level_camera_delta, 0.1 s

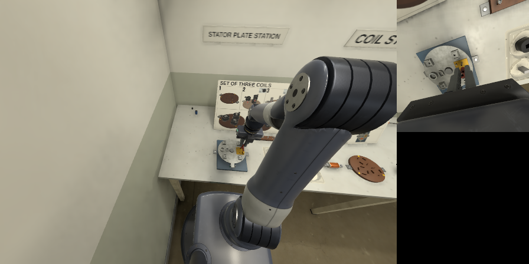R 238 594 374, -1 100 -1, 99 1 -11, 12. Base. Head 6 53. Camera 1531, 0 79 61, 100 0 0

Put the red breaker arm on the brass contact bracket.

R500503500500500500488 B500500500 E500500
